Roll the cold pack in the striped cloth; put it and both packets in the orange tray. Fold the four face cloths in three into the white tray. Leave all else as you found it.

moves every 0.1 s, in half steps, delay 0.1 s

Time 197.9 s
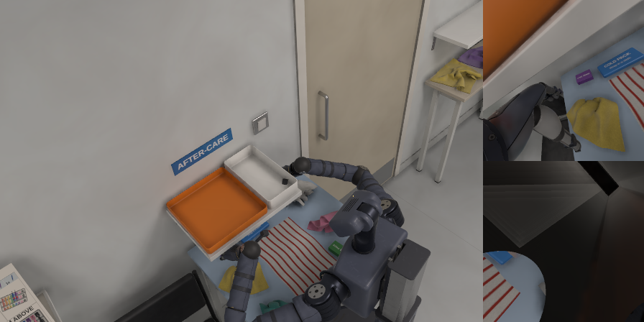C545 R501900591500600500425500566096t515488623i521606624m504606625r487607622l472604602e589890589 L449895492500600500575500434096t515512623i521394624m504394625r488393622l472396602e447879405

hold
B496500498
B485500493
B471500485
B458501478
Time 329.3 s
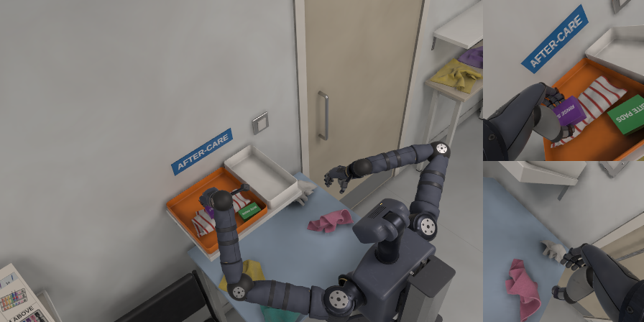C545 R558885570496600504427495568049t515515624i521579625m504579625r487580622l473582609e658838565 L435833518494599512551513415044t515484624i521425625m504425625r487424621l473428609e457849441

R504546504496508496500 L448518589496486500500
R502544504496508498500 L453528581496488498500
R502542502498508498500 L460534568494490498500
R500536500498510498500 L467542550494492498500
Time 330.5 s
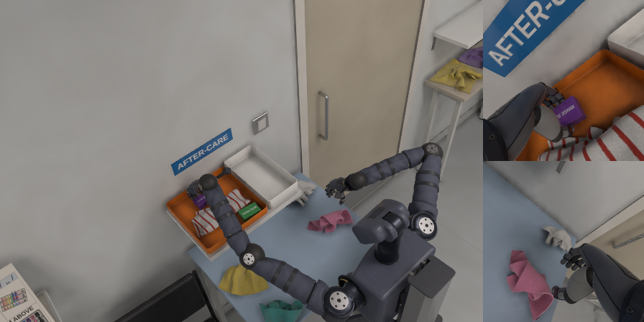C545 R558904570500600500437500578049t515515624i521579625m504579625r487580622l473582609e653843569 L418852544499600502563502422044t515484624i521425625m504425625r487424621l473428609e467845465

hold
L500500500
hold
Lt501480496i499510498m500506498r500501500
R500500500 Lt500493499i500504499m500502499
Lt500501500i500499500m500499500r500499500l500499500
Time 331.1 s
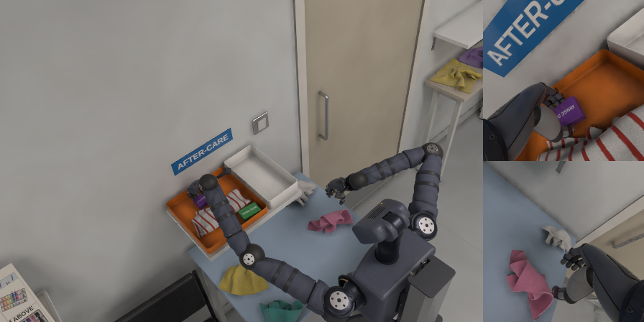C545 R559904570500600500437500578049t515515624i521579625m504579625r487580622l473582609e653843569 L418852544499600502563502422044t515484624i521425625m504424625r487424622l473428609e467845465

Lt500502500i500498500m500498500r500498500l500497500
Lt500502500i500497500m500497500r500496500l500496500
Lt500503500i500496500m500496500r500495500l500495500
Lt500510500i500489500m500489500r500489500l500484500
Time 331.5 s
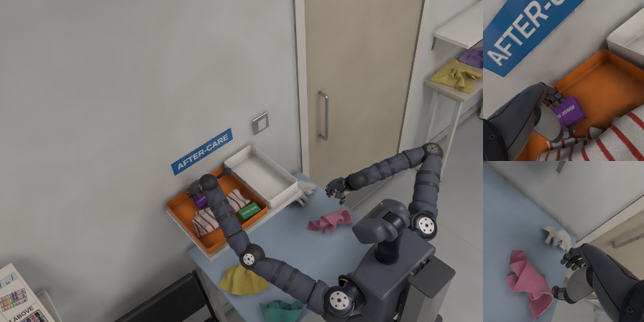C545 R558904570500600500437500578049t515515624i521579625m504579625r487580622l473582609e653843569 L418852544499600502563502422050t515487624i521421625m504421625r487421622l473424609e467845465

Lt500509500
Lr500494500
Lt500501500
hold
hold
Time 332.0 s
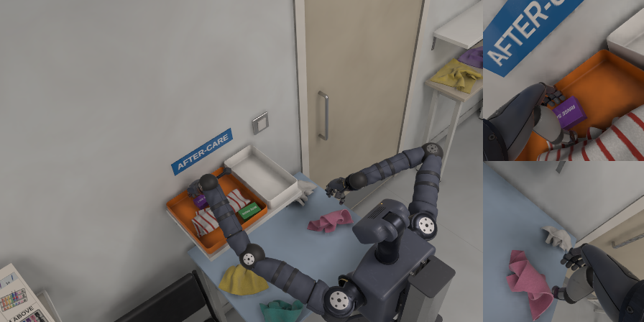C545 R558904570500600500437500578049t515515624i521579625m504579625r487580622l473582609e653843569 L418852544499600502563502422069t515496624i521411625m504411625r487411622l473409609e467845465

L500484500
L500466498502500502500
L504444496504500504500
L507434490506500504500i500501500r500501500l500501500
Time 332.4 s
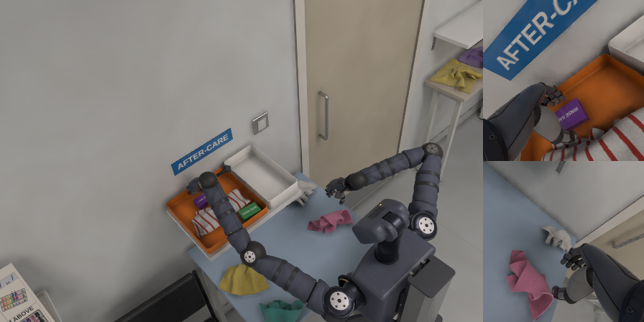C545 R558904570500600500437500578049t515515624i521579625m504579625r487580622l473582609e653843569 L418848544498600502563503422069t515495624i521411625m504411625r487411622l473409609e469842466

L522434471510506507500t500495500i500503500m500502500
L535446450512510507500t501500500i500501500m501500500r500502500e456518435
Re498494498 L542466433510512507500t500495500i500503500m500502500l499501500
L551482425506514504500t500500499i500501500m500501500l500502501
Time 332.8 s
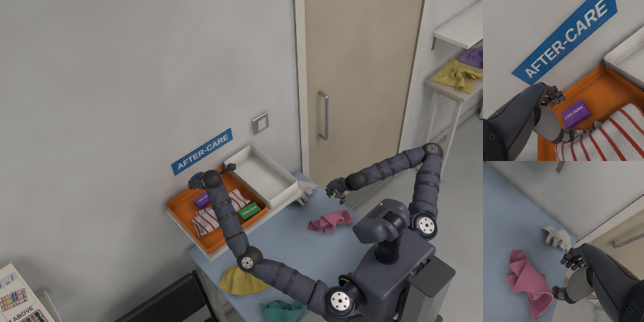C545 R559904571500600500437500578049t515515624i521579625m504579625r487580622l473582609e653843568 L424835537493599510559512420066t515493625i521413625m504412625r487412622l473410609e466840459

L559492422504516502500t500498500i500502500r500502500
L563498424502516500500t500493500i500505500m500503500r500503500l500503500
L563504422502516498500t500497500i500501500m500501500r500503500
L561506420502516498500t500493500i500503500m500502500r500503500l500503499
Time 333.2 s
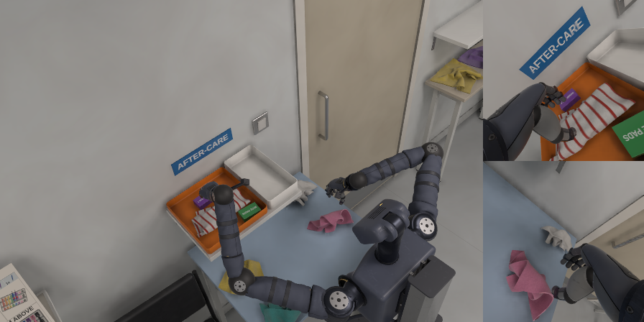C545 R559904570500600500437500578049t515515624i521579625m504579625r487580622l473582609e653842568 L437833521492599514549516414057t515488624i521417625m504414625r487415622l473414610e457848443

L561506420500516500500t500501500i500501500m500504500e486520437
L561506422498516500500t500497500i500503500m500501500r500503500l500502500e490516437
L561506424500518498500t500493500i500505500m500502500e494512437
L559508428500518498500t500498500i500501500r500503500l499503500e497506426
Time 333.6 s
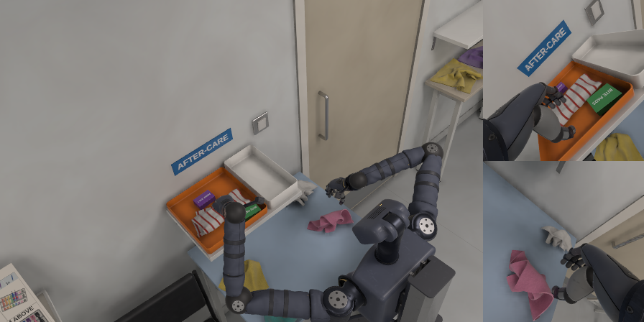C545 R558904570500600500437500578049t515515624i521579625m504579625r487580622l473582609e653842568 L450834504492598516538518409052t515485624i521419625m504417625r487418622l473416609e454854429

L557514429498518498500t500495500i500503500m500504500e500506430
L556522433498520498500t500499500i500501500m500501500r500503500l500503500e502514432
L556540439498522498500t500495500i500504500m500501500e504530430
L556558445500524498500t500502500i500501500m500501500r500501500l500502500
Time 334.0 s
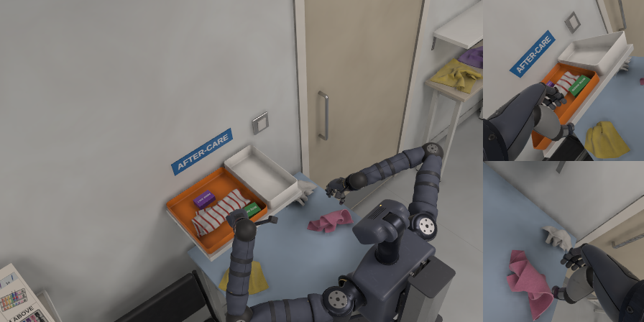C545 R558904570500600500437500578049t515515624i521579625m504579625r487580622l473582609e653842568 L463838490495598517525518405045t515481624i521422625m504419625r487421622l472420609e454856414

L549574457498522498500t500501500i500501500r500501500
L540580472498520496500t500503500
L533584488498516494500t500499500i500501500r500501500
L530588498499514492500t500501500m500504500r500501500
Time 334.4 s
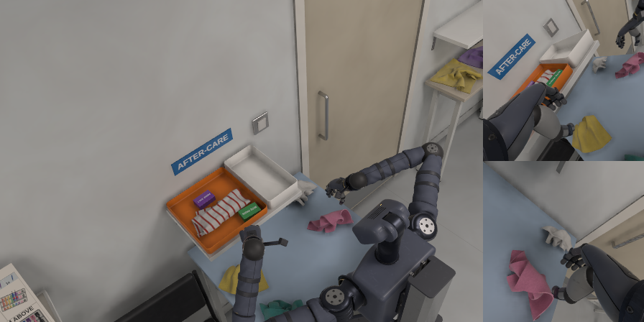C545 R558904570500600500437500578049t515515624i521579625m504579625r487580622l473582609e653842568 L473854482499598517511517402044t515482624i521424625m504420625r487422622l472421609e458864396

L530592506497512490500
L527594512495512488500
L527590518495512488500
L529586524495512486500
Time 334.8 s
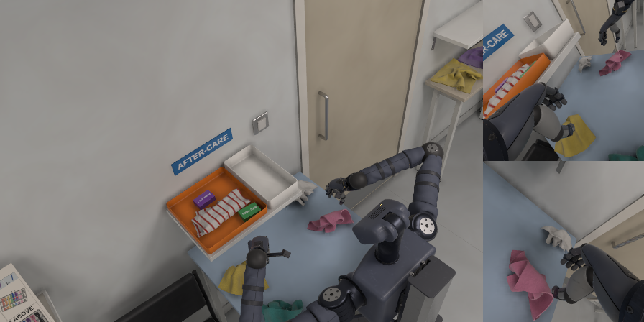C545 R559904570500600500437500578049t515515624i521579625m504579625r487580622l473582609e653842568 L479874484508599514503514401043t515482624i521425625m504424625r487423622l472421609e463866384

L530578526495510486500i500499500
L528568526495510486500
L523550519495506490500
L517532513496504494500
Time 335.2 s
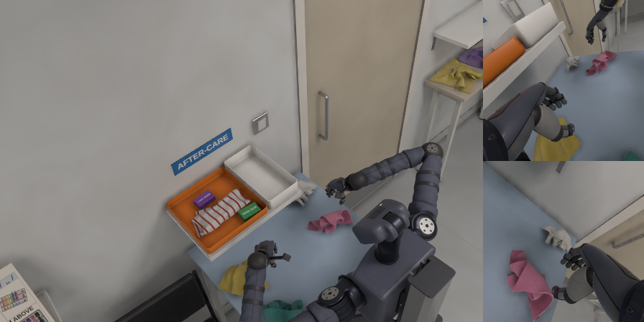C545 R558904570500600500437500578049t515515624i521579625m504579625r487580622l473582609e653842568 L486890489519598509496510401043t515482624i521424625m504424625r487423622l472421609e463871386

L510516507498502496500
L504506502
hold
hold
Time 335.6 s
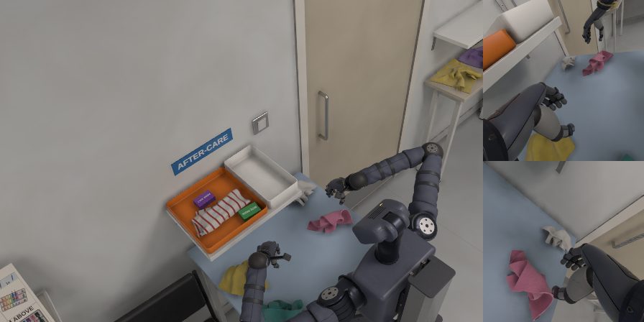C545 R558904570500600500437500578049t515515624i521579625m504579625r487580622l473582609e653842568 L488893491522597508495509401043t515482624i521424625m504424625r487423622l472421609e462873388

hold
Le500494496
L500500500
Re498494502 Le502488496
hold
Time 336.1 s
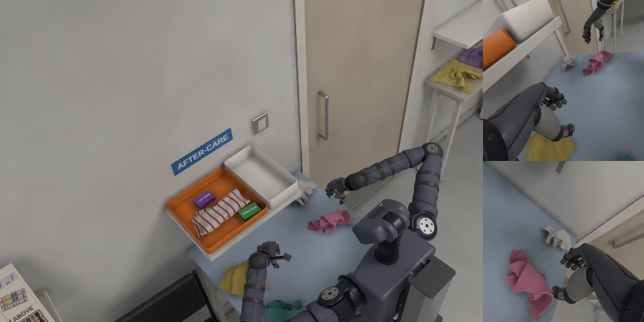C545 R559904570500600500437500578049t515515624i521579625m504579625r487580622l473582609e653842568 L488893491521597508495509401043t515482624i521424625m504424625r487423622l472421609e462873388

R500502500e496490504 Le502484494
Re496488504 L500502500e502482494
Re496484504 Le502478494
Re496486504 Le502478494
